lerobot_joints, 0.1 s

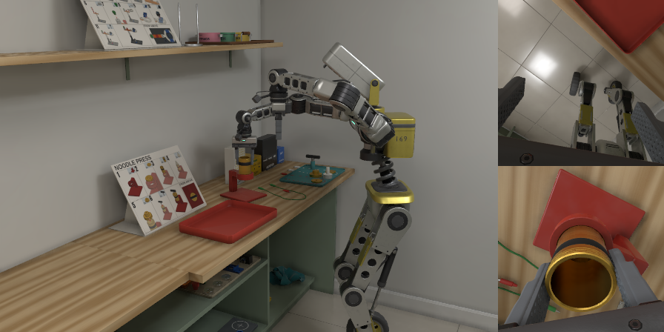R joints 99 23 -110 59 -75 81 126, 577 -181 171, 0 0 -100, 100 -4 0, 57. L joints 137 44 -115 93 -58 98 -136, 428 232 385, 0 0 -100, 0 -100 0, 110. Torso joints 432. Base. Camera 455 2168 757, 4 -97 -25, -100 -4 -1
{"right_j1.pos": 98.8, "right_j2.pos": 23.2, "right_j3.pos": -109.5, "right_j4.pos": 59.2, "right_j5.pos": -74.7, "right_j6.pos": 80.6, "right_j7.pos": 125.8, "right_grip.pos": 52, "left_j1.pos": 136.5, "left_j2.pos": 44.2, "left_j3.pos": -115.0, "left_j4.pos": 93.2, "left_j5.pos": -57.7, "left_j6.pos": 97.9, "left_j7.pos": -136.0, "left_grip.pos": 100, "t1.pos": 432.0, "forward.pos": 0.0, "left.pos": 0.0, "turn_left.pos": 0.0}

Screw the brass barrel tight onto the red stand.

{"right_j1.pos": 98.9, "right_j2.pos": 23.3, "right_j3.pos": -109.8, "right_j4.pos": 59.3, "right_j5.pos": -74.5, "right_j6.pos": 80.5, "right_j7.pos": 132.7, "right_grip.pos": 42, "left_j1.pos": 136.6, "left_j2.pos": 44.2, "left_j3.pos": -115.0, "left_j4.pos": 93.2, "left_j5.pos": -57.7, "left_j6.pos": 97.9, "left_j7.pos": -135.9, "left_grip.pos": 100, "t1.pos": 432.0, "forward.pos": -0.1, "left.pos": 0.0, "turn_left.pos": 0.0}
